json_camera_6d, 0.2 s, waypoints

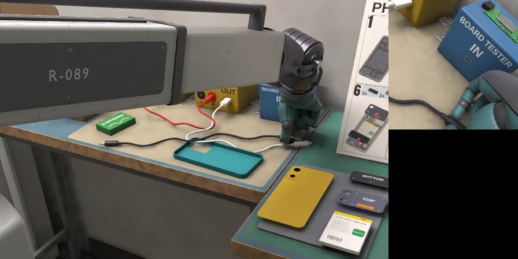R 192 26 1016, -6 95 31, 35 -27 90, 0, tips 19 36 104, 20 60 105, 7 32 70, -7 29 64, -17 31 57. Base. Camera 505, -8 -88 -46
{"arm": {"position": [0.192, 0.026, 1.016], "rotation": [-0.934, -0.159, 0.320, 0.353, -0.267, 0.897], "gripper": 0.000, "thumb": [0.019, 0.036, 0.104], "index": [0.020, 0.060, 0.105], "middle": [0.007, 0.032, 0.070], "ring": [-0.007, 0.029, 0.064], "little": [-0.017, 0.031, 0.057]}, "base": [0.000, 0.000, 0.000]}

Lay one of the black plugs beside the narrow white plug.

{"arm": {"position": [0.192, 0.026, 1.016], "rotation": [-0.934, -0.159, 0.320, 0.353, -0.267, 0.897], "gripper": 0.000, "thumb": [0.019, 0.034, 0.104], "index": [0.020, 0.060, 0.105], "middle": [0.007, 0.032, 0.070], "ring": [-0.008, 0.029, 0.063], "little": [-0.016, 0.031, 0.057]}, "base": [0.000, 0.000, 0.000]}
